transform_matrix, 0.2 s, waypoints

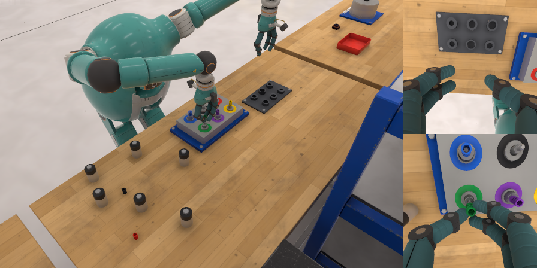R 457 -2 965, -4 4 -100, -3 100 5, 2, tips 0 -10 144, 12 12 147, -12 5 144. L 419 375 1071, -1 0 -100, 3 -100 0, 40, tips 0 29 145, 12 -28 147, -12 -27 146. Base. Camera 1052 -603 1700, -52 50 -70, 71 71 -2
right matrix: -0.999 -0.031 -0.038 0.457 -0.033 0.998 0.044 -0.002 0.036 0.045 -0.998 0.965; gripper: 0.002; thumb: 0.000 -0.010 0.144; index: 0.012 0.012 0.147; middle: -0.012 0.005 0.144
left matrix: 1.000 0.027 -0.006 0.419 0.028 -1.000 0.003 0.375 -0.006 -0.003 -1.000 1.071; gripper: 0.040; thumb: 0.000 0.029 0.145; index: 0.012 -0.028 0.147; middle: -0.012 -0.027 0.146
base: 0.000 0.000 0.000

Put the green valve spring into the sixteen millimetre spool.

right matrix: -0.997 -0.031 -0.064 0.458 -0.036 0.996 0.087 -0.003 0.061 0.089 -0.994 0.957; gripper: 0.000; thumb: 0.000 -0.006 0.143; index: 0.012 0.003 0.143; middle: -0.012 0.006 0.144
left matrix: 1.000 0.027 -0.006 0.419 0.027 -1.000 0.004 0.374 -0.006 -0.004 -1.000 1.071; gripper: 0.039; index: 0.012 -0.027 0.147
base: 0.000 0.001 0.001
